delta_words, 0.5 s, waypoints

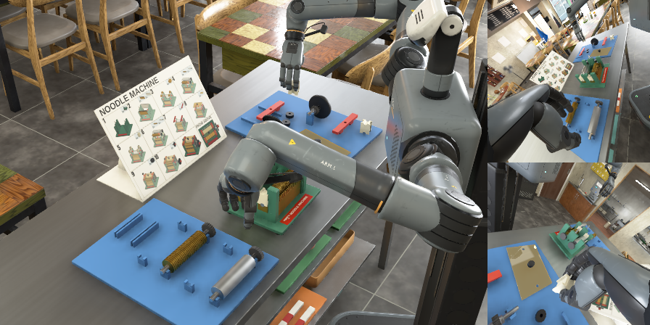R 163 977 1775, 1 100 1, -25 1 -97, 19, tips 16 30 123, 25 65 124, 6 65 124, -14 59 121. L 0 830 966, 1 100 0, 25 0 -97, 41, tips 16 -18 124, 26 -75 125, 6 -76 124, -15 -75 121. Base. Camera 1172, 0 59 81, 100 0 0

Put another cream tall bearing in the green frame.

R left 2 up 10 near 62 ccw 32 close 15t502512497i500494499m500496498r500501500 L right 0 open 1t500500500i500500500r500500500 B500500500
